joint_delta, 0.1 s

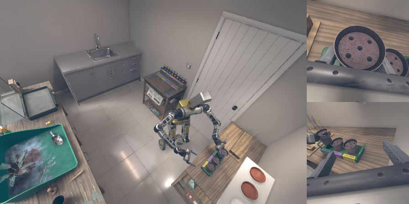R joints 101 66 -113 97 -3 20 -89, 568 -209 187, 61 75 -26, 77 -63 0, 110. L joints 43 35 -51 106 2 -79 -115, 589 213 78, 84 22 -50, 25 -97 0, 74. Torso joints 386. Base. Camera 805 -892 1475, -62 30 -73, 33 94 11

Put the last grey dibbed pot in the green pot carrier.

R499500500500500500500500 L487501494492488516511496 B500500500
